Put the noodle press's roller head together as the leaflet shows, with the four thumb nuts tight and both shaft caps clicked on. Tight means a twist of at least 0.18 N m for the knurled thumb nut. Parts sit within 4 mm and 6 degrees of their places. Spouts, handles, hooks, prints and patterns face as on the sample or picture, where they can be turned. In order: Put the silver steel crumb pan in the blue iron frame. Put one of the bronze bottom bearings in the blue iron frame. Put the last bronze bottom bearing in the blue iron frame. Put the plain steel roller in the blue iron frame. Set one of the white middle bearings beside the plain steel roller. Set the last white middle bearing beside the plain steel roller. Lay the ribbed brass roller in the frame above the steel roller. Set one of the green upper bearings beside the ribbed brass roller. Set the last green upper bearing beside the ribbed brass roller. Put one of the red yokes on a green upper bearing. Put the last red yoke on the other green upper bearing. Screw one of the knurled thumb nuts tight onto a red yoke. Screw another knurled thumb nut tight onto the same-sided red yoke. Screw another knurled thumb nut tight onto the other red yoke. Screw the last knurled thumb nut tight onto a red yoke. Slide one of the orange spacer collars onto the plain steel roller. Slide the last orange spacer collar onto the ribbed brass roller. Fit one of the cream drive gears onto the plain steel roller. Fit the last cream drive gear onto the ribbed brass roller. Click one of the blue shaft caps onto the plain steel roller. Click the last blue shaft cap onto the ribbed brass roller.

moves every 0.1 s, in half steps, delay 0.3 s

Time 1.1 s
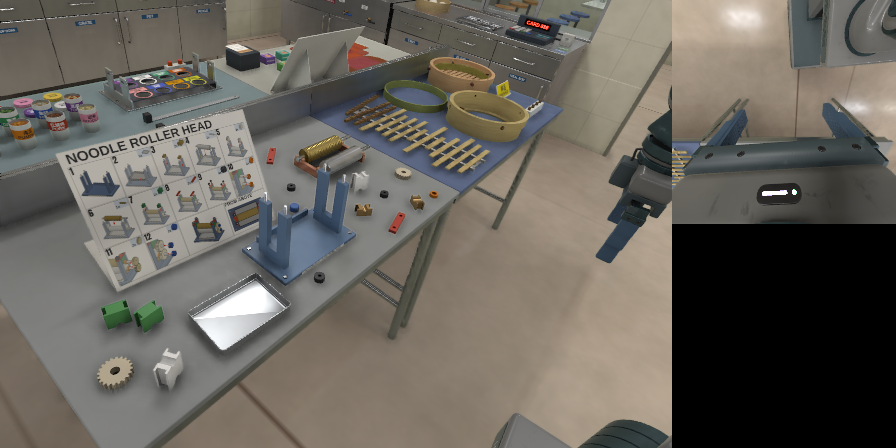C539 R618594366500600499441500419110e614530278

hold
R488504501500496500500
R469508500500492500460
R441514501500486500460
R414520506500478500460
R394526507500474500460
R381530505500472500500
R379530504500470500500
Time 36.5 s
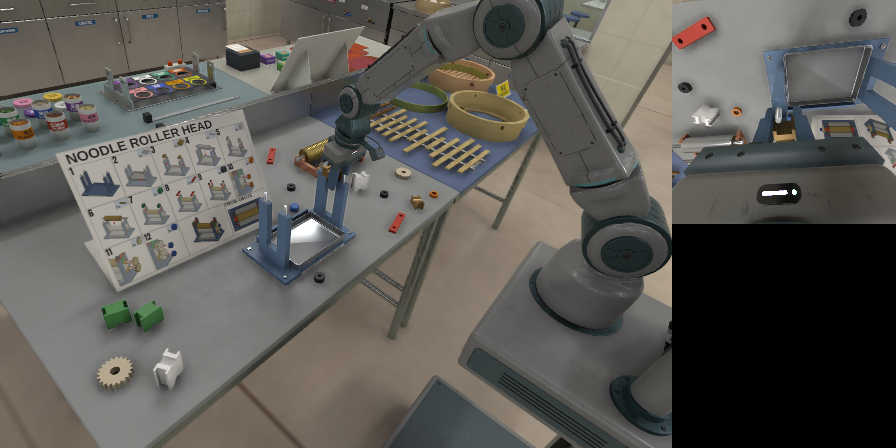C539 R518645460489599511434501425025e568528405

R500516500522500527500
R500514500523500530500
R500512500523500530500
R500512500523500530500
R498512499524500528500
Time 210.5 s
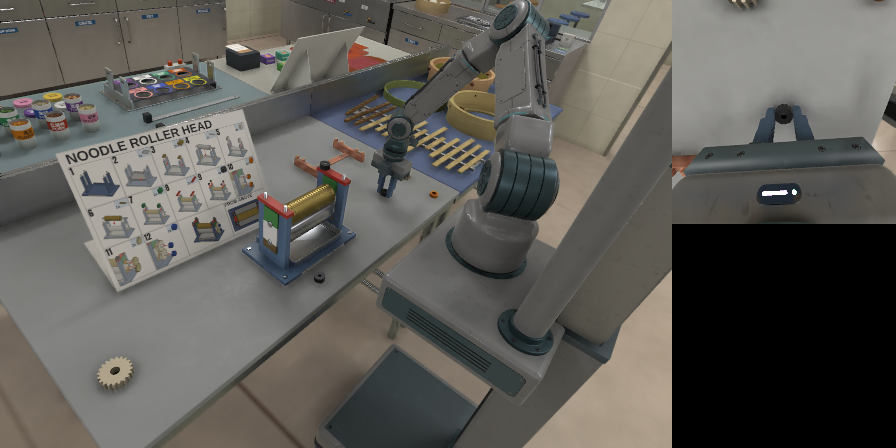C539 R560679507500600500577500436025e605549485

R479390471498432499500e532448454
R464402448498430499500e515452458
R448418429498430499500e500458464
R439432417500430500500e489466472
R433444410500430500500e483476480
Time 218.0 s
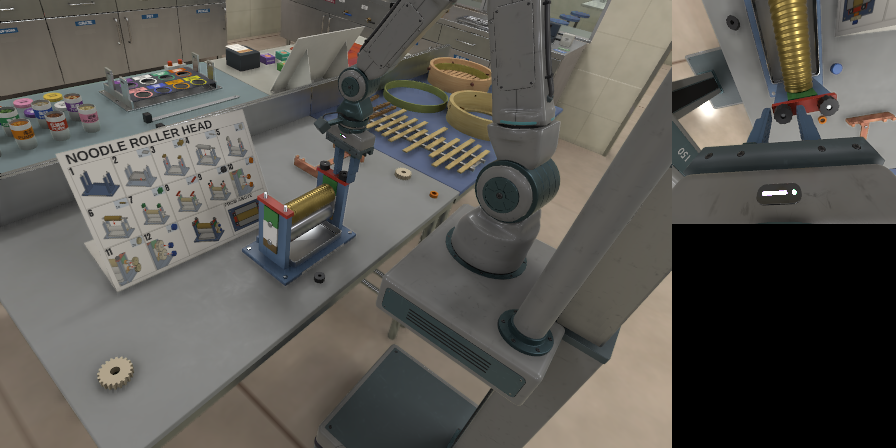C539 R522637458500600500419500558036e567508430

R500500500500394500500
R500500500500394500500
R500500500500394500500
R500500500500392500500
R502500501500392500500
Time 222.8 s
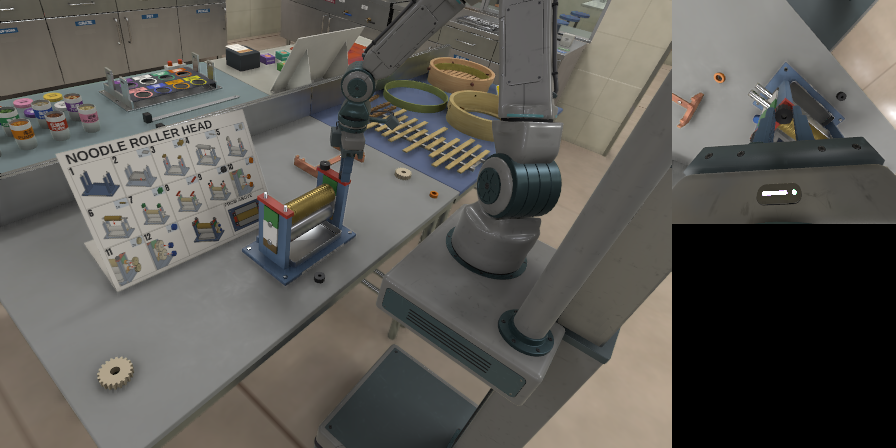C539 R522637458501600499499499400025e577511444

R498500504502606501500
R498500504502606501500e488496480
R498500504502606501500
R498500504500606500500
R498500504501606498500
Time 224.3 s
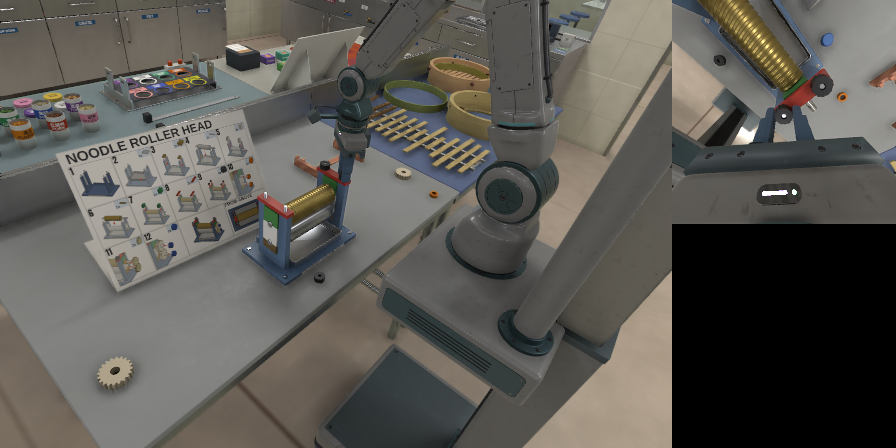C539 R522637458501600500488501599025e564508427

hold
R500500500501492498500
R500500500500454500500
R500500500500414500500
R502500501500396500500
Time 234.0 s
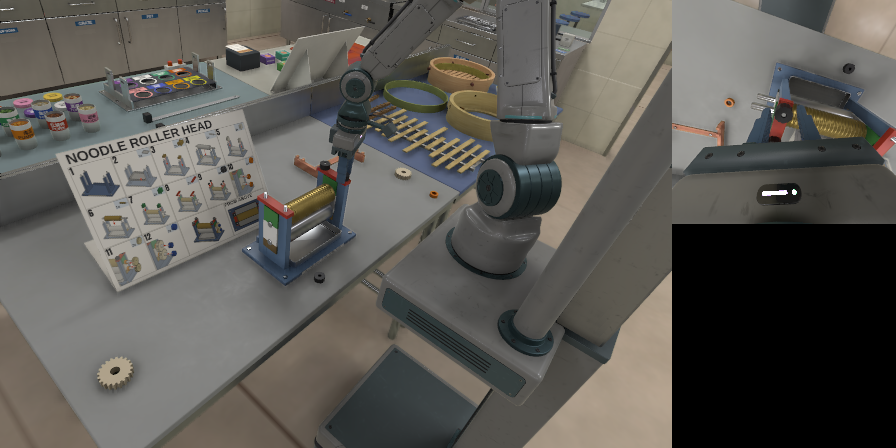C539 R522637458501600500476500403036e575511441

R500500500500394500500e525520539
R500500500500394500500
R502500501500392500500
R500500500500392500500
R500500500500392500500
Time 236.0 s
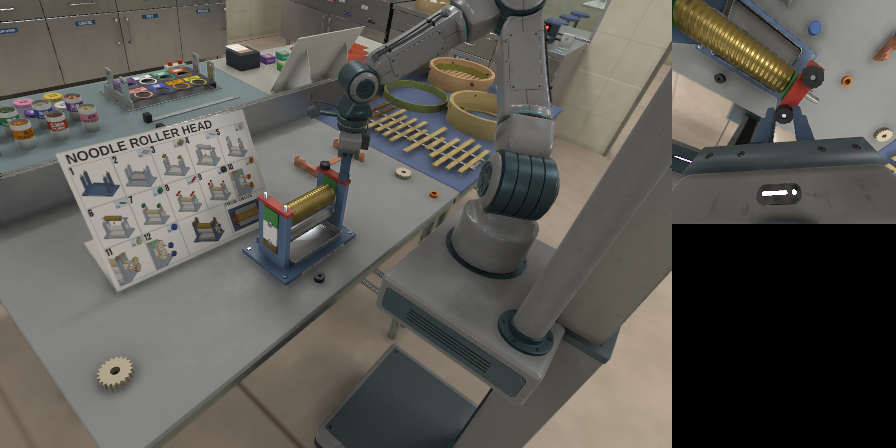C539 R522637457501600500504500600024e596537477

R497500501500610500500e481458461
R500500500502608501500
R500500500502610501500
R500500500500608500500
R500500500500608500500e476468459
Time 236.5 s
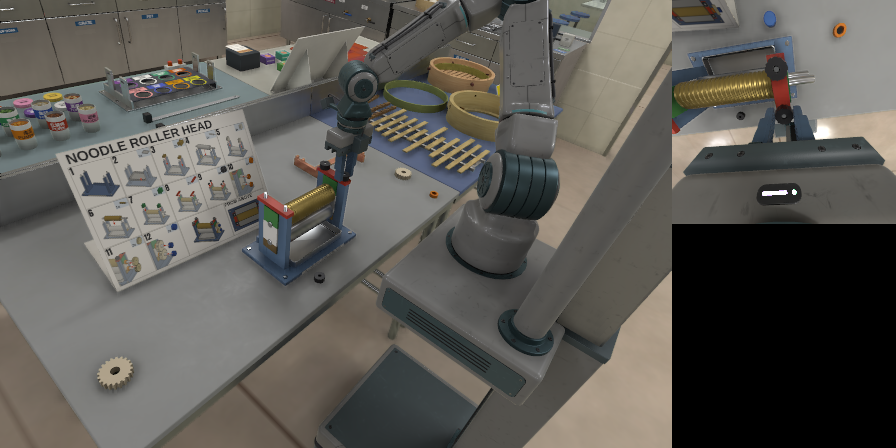C539 R522637458501600499576500565026e592529470

R500498500500610500500
R498498499500608500500
R498498499500610500500
R497498501500610500500
R499498502500608500500
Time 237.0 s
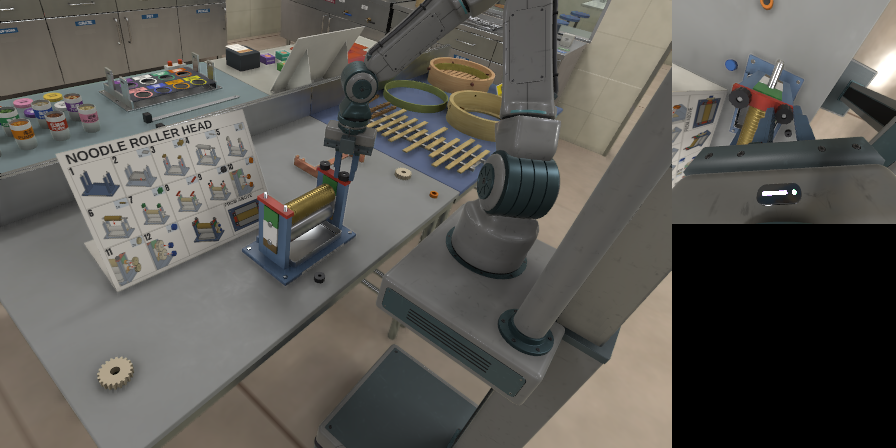C539 R522637458500600500595500470026e586519458

R499498502500608500500e479486467
R499498502500608500500
R499500502500610500500
R499500502500608500500
R499500502501608498500
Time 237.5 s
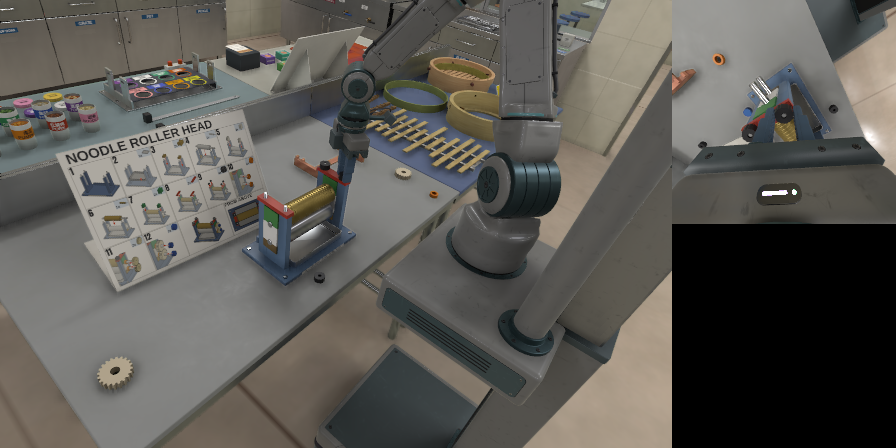C539 R522637458501600500525499403026e579513447

R500500500500610500500
R502500501500608500500e487494478
R503500499500608500500
R500500500500610500500
R500500500500608500500
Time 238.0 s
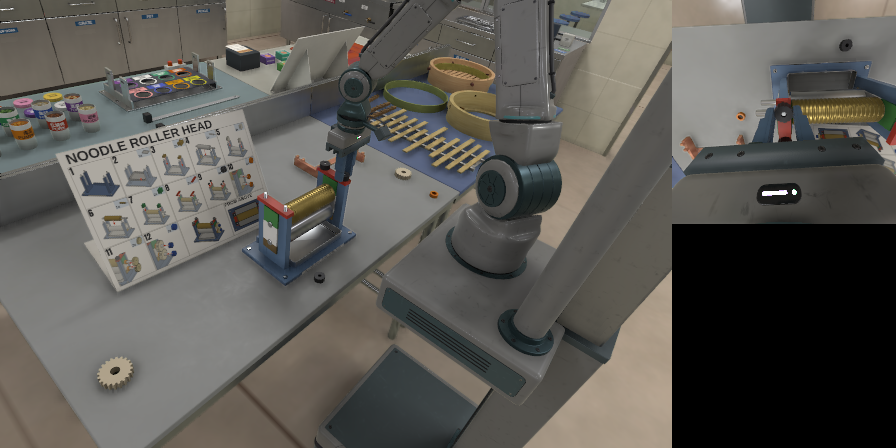C539 R522637458501600500424500435026e572509438

R500500500500608500500
R498498499500608500500
R498498499500608500500e490498484
R498500499500610500500
R497500501502602501500
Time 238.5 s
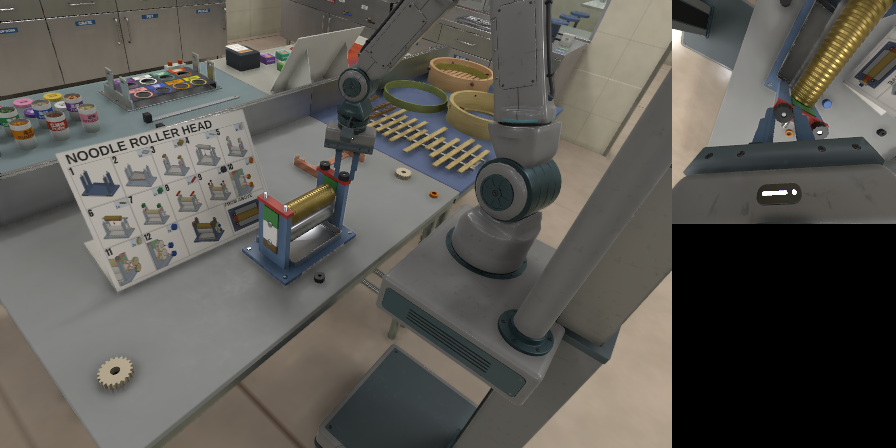C539 R522637458501600500402501520026e569509433

R497500501502564501500
R499500502500524500500
hold
hold
R499500502500538500500
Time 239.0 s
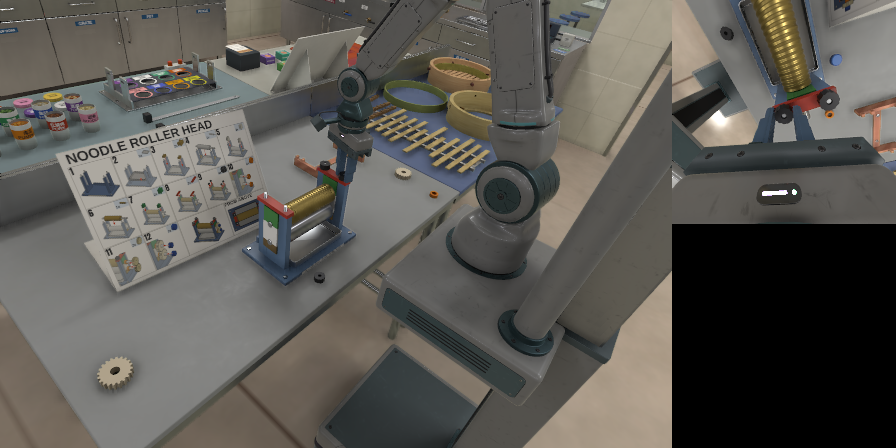C539 R522637458501600500445501584025e566508428

R499500502500570500500
R499500502502552501500
R499500502502522501500
hold
hold
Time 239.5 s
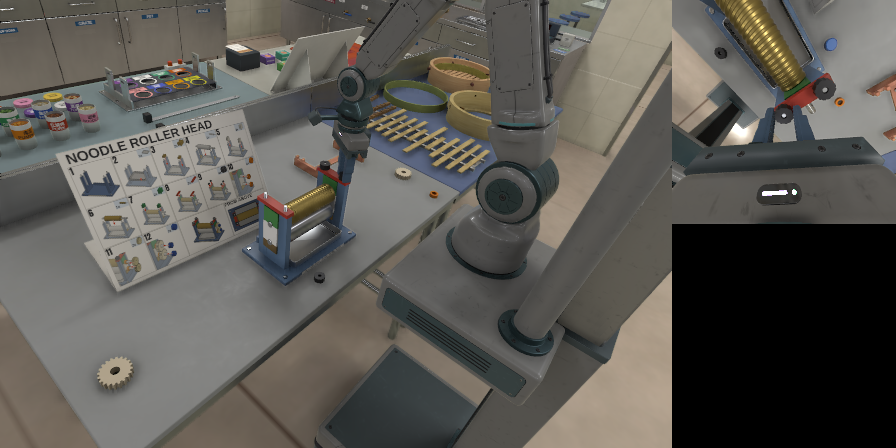C539 R522637458501600499473501596025e565508427

R499500502500538500500
R499500502500572500500
R499500502500554500500
R499500502500520500500
hold
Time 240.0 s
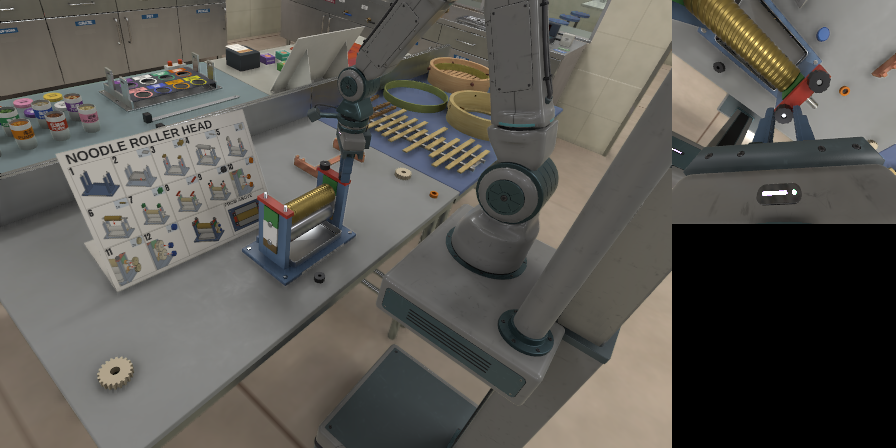C539 R522637458501600500496500600025e564508426

hold
R501500503500502500511
hold
R500500500
hold
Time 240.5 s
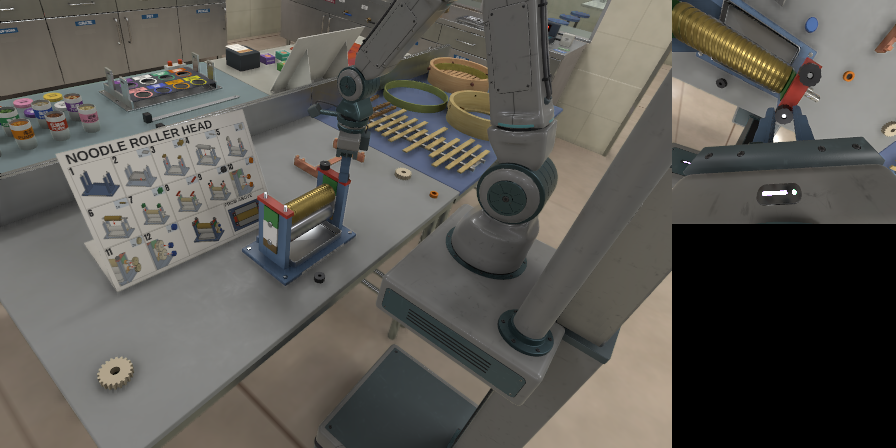C539 R522637458501600500512500599036e563508425

hold
hold
R500482500
R496464503502494501520
R478458516503474504500
R457466532502452505500
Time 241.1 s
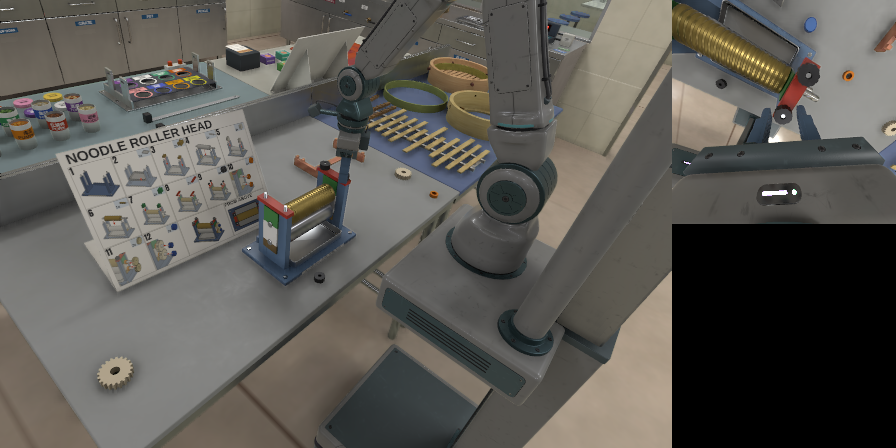C539 R522637458501600499513500599036e564508424

R434478552503438508500e487514538
R417490561504428509500e475524554
R412496568506426510500
R410498567509426509500
R412498568511424510500
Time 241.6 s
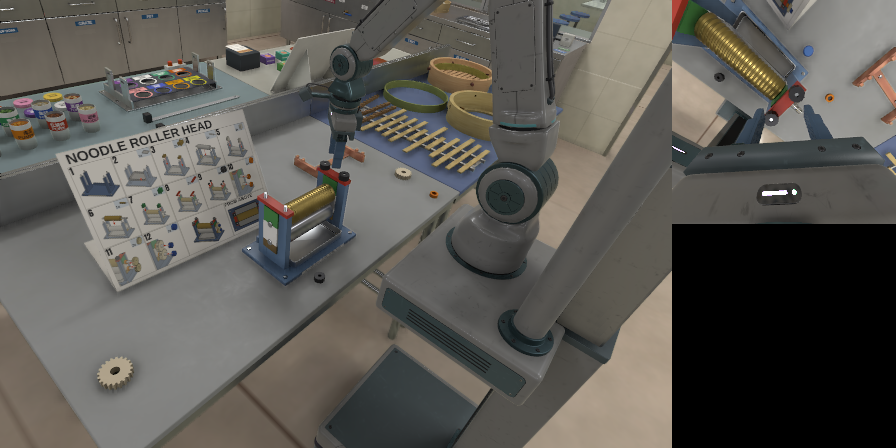C539 R513628465497600501481498598056e565508427

R413498566511424510500
R412500568513426509500
R410502567515426510500
R411504565516426508500e473560567
R412508568518428509500
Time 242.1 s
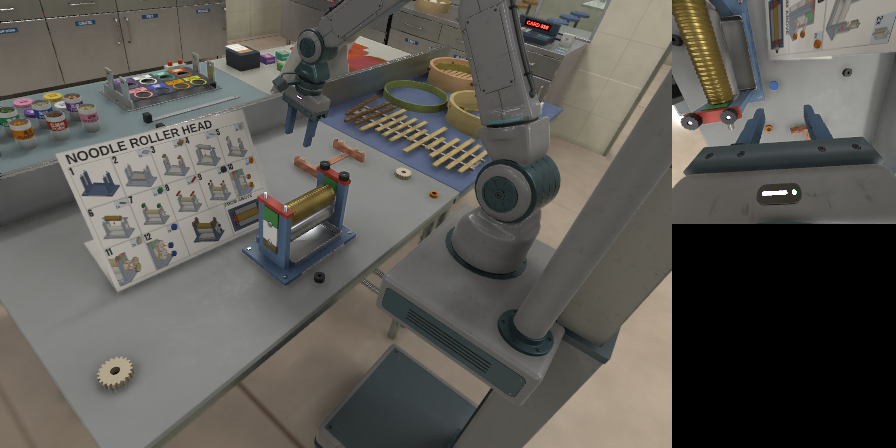C539 R487628485486599503418487556056e555520446

R412514568518428509500
R414520564521426508500
R417532561523426507500
R424546558525428508500
R435568548525430508500
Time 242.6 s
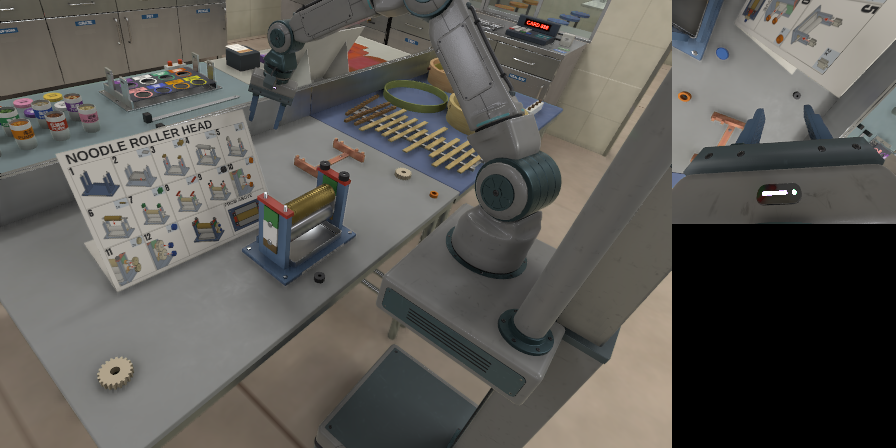C539 R463630504476597504403477487056e546540463

R452586534526430506500
R470598519529428506500
R483604507530430506500
R492598503528436507500
R497586501524444505500e513558527
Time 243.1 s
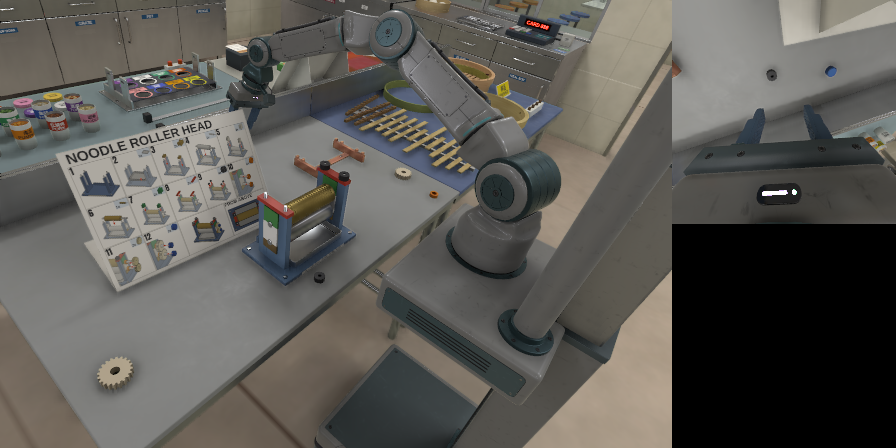C539 R447645517468595506431481430056e538561472

R498566499518462505500
R498544499510482503500
R499520497504494500500
hold
R500498500500500500500
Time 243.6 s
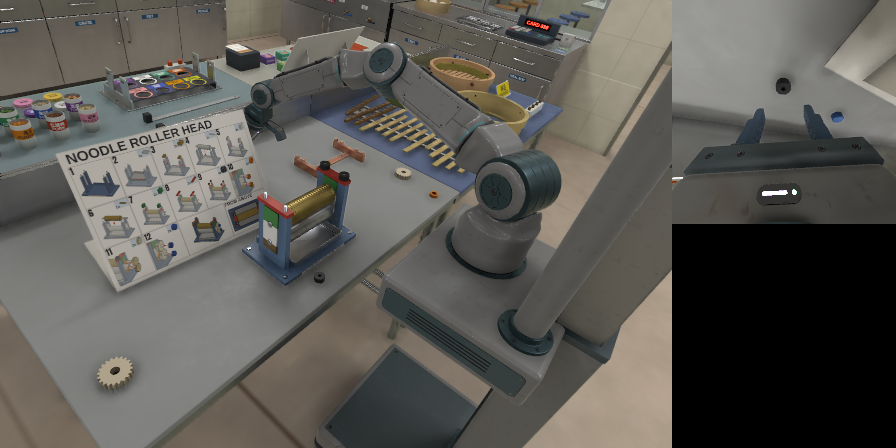C539 R444669518460591507479499402056e539578478

hold
R500500500
hold
hold
hold
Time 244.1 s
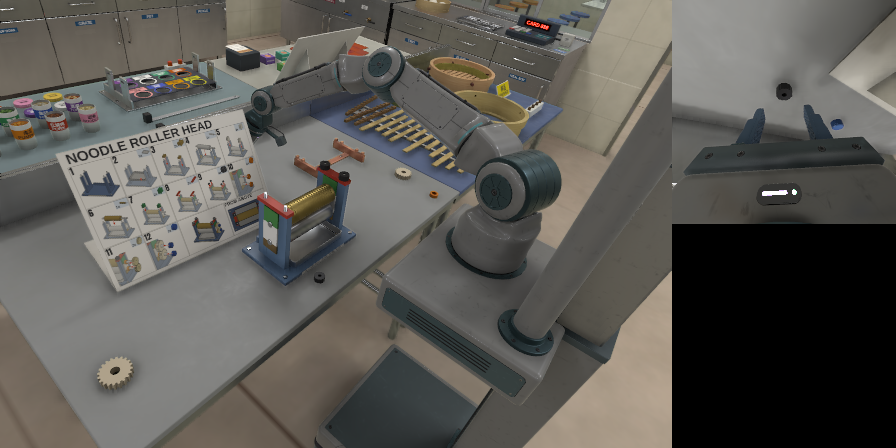C539 R444672518459591508481500402056e539579478

R501510498
R502522496
R502534496
R501538498
R500532500
R500522500
R502512501
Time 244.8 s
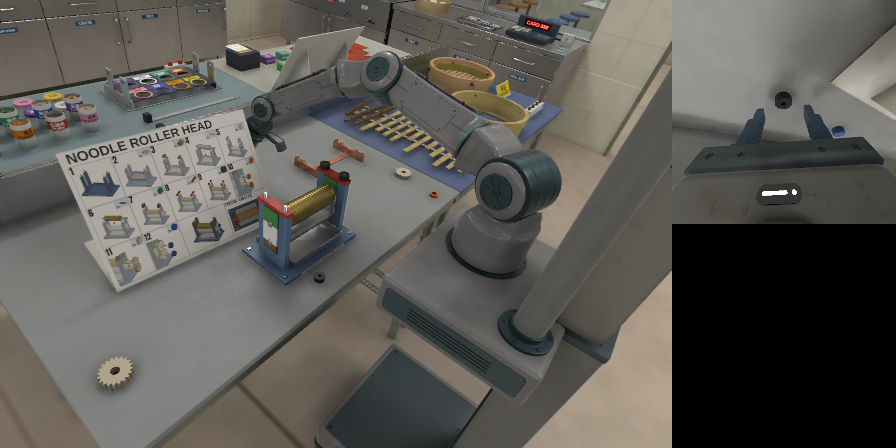C539 R444677517459591508481500402056e538582479

hold
hold
R500498500500500500460
R500500500500500500460
R500500500500500500462
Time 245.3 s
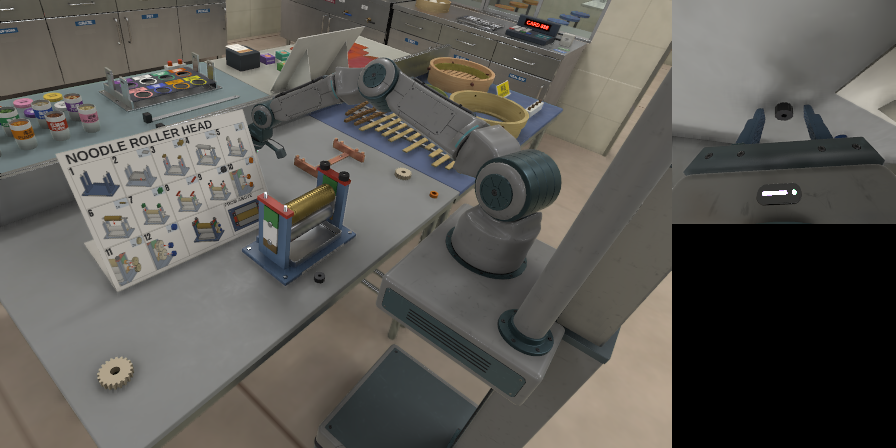C539 R444681517459591508481500402056e538586479

hold
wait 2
R500482500500498500500
R500462500501494498500
R503440499509476491500
R506426496515458483500
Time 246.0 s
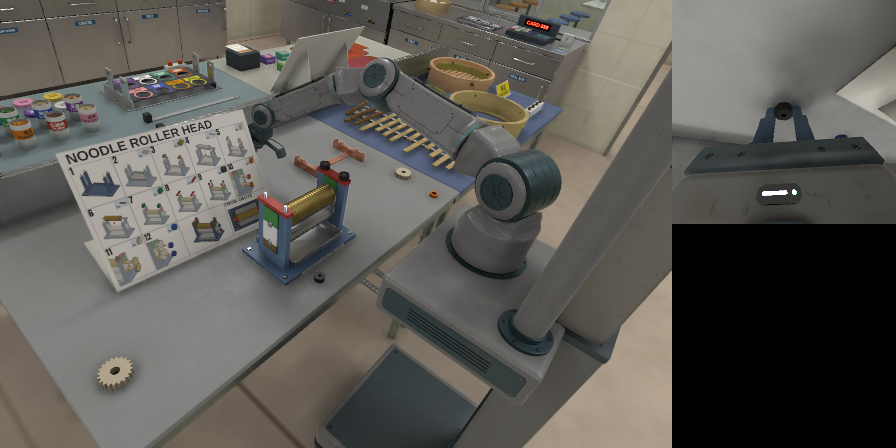C539 R444681517459591508482500402025e538586479

R510410494519444480500
R522406488518436478500
R543412477516434477500
R561426464514432478500
R578442457514430478500e553430507
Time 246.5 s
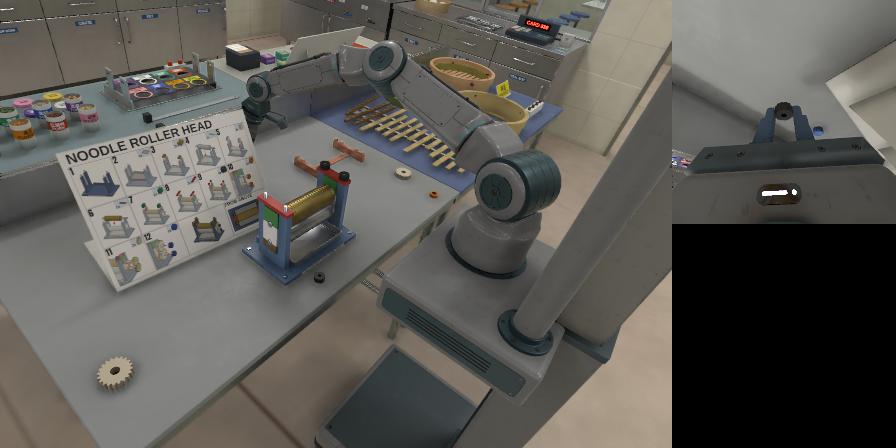C539 R446662516468595506517512402025e538576477

R588458450511430479500
R591470448506432479500
R592474443505432478500
R590478438502430479500
R584478431497430479500
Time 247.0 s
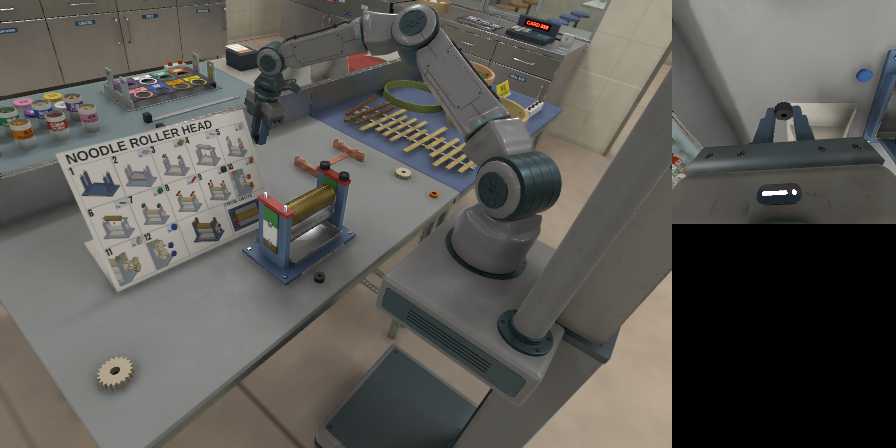C539 R465645505486599503575513435025e550557477

R572476420495430479500e536466496
R556476412494428481500e524472492
R540476404492430480500e506480488
R523474397488430480500
R501474395485430481500
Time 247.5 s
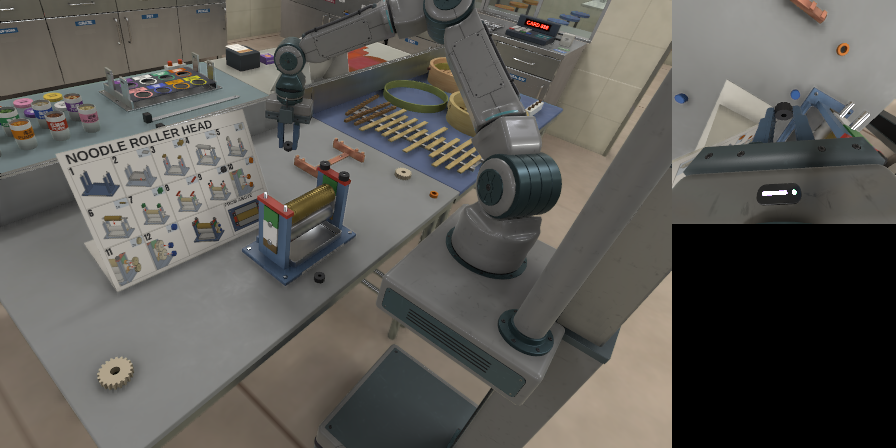C539 R487638486504600499600496496025e563543476

R487478397484432483500
R477480399481432484500
R472478401480432483500
R469480401477432484500
R469484401474434485500e429544482
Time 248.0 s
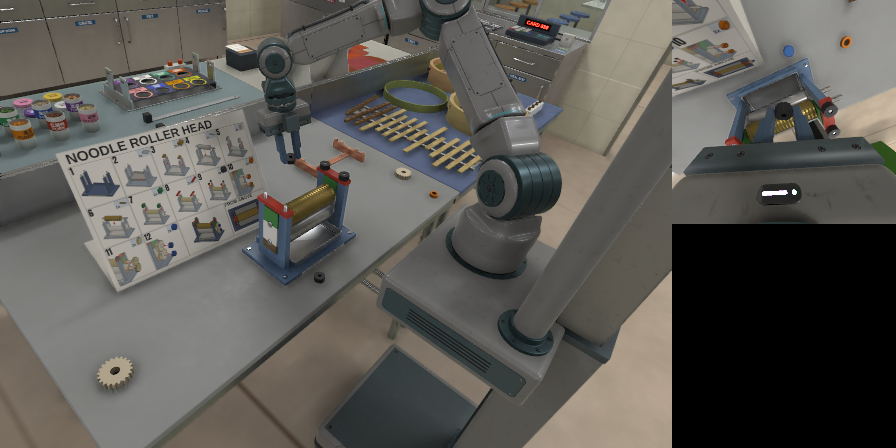C539 R488630456524597496575484564025e555542471

R472496414473442486500
R478508433477452488500
R489522461484468492500
R496528485492484498500
R501518498
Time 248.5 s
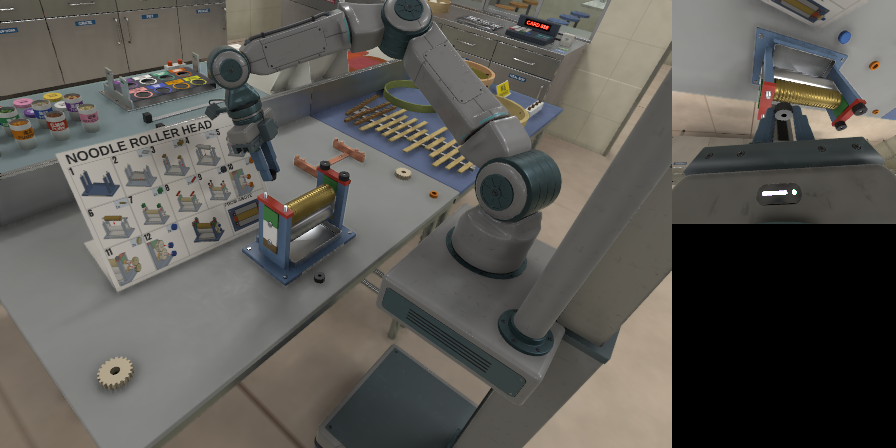C539 R480627434539592493529495595025e539551467

R502506501
hold
hold
hold
hold
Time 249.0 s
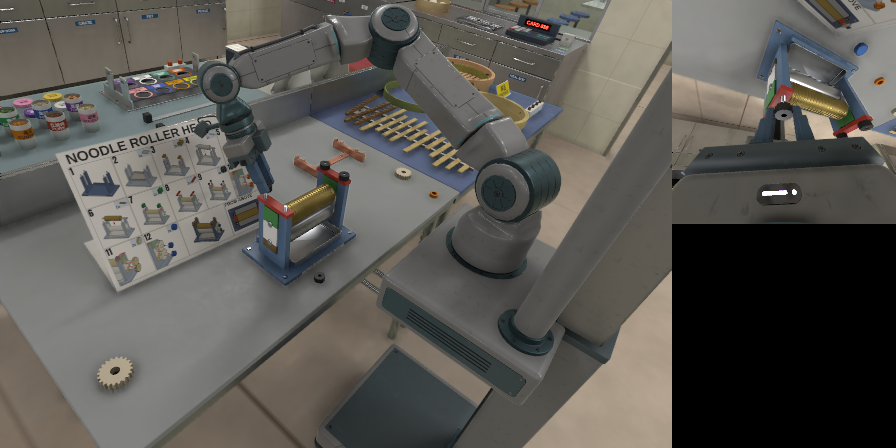C539 R479632431542591492518500598025e534557466

hold
R500504500501500498500
R499510502
R499514502
R500514500
R500514500
R500516500
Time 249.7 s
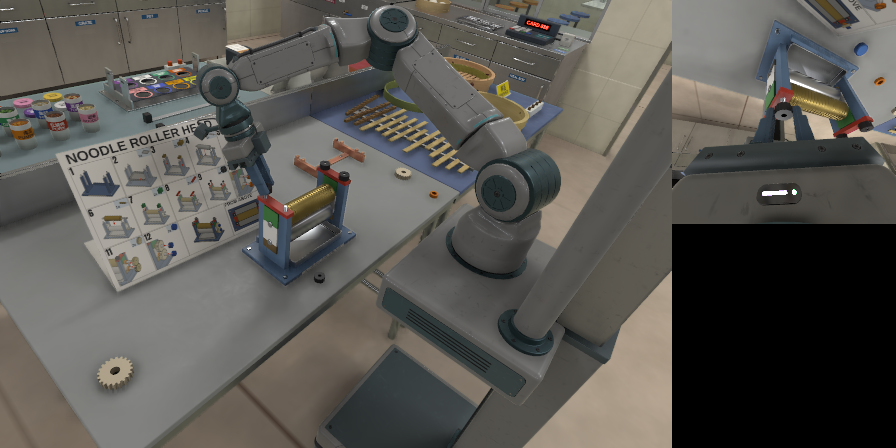C539 R479633431543590493518499598025e533557465

R500510500
hold
hold
R500506500500500500511
hold
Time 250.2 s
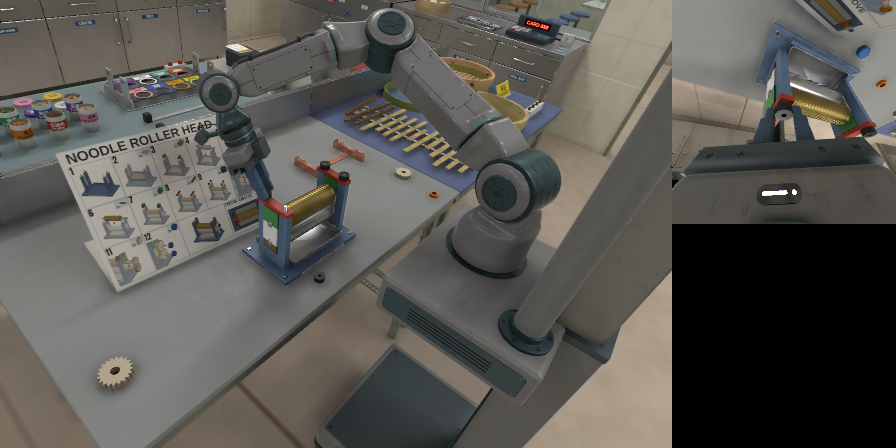C539 R479636431543590493518499598025e533559466

hold
hold
R502498501
hold
hold
hold
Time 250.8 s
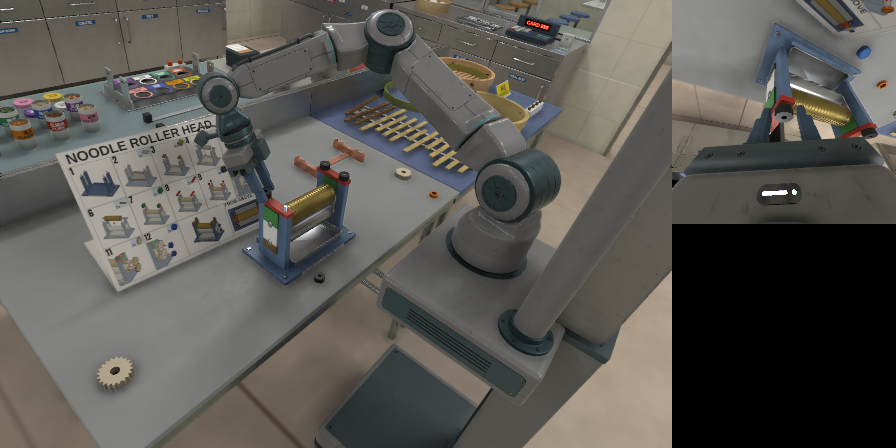C539 R479637431543590493518499598036e533559466

R500500500503500513500
R498502499503500524500
R500500500503500529500
R497500501505500530500e540476518
R497500501505500530500
R497500501505500530500
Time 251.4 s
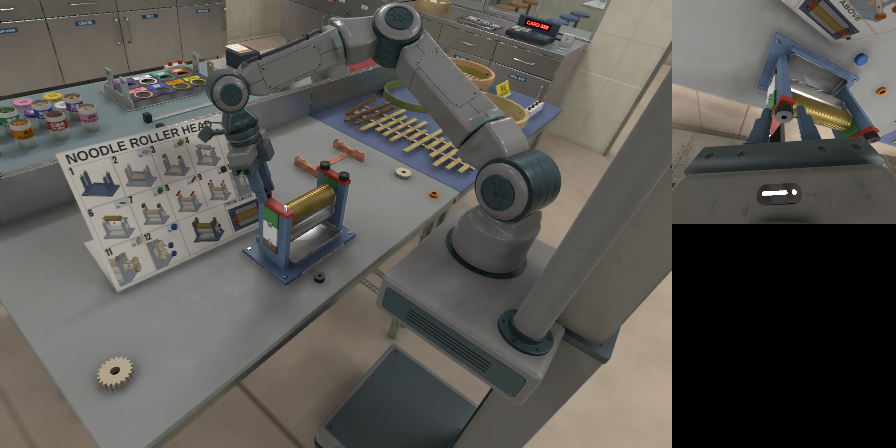C539 R479637431532595494518500598036e536556467

R497498501505500530500
R498500499503500524500
R500500500502500514500
hold
hold
